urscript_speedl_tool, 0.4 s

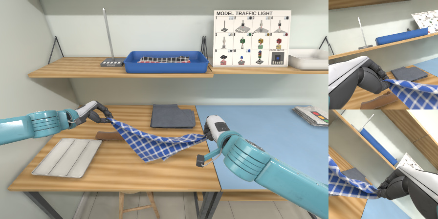R 154 371 389, -1 85 52, 0 -52 85, 0, tips 13 41 125, 20 50 125, 4 48 125. L -226 370 476, 53 78 34, 9 34 -93, 0, tips 16 -38 124, 21 -53 125, 4 -53 124. Base. Head 0 34. Camera 1433, 0 56 83, 100 0 0

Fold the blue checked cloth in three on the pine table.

speedl(in_tool([0.000, -0.004, -0.001, 0.00, 0.00, 0.00]), a=5) # right
rq_move(255) # right
set_thumb([0.000, 0.000, 0.000]) # right
set_index([0.000, 0.000, 0.000]) # right
set_middle([0.000, 0.000, 0.000]) # right
speedl(in_tool([0.000, 0.005, -0.002, 0.01, -0.01, 0.01]), a=5) # left
rq_move(255) # left
set_thumb([0.000, 0.000, 0.000]) # left
set_index([0.000, 0.000, 0.000]) # left
set_middle([0.000, 0.000, 0.000]) # left
set_base([0.000, 0.000, 0.000])
set_head([0.00, 0.00])
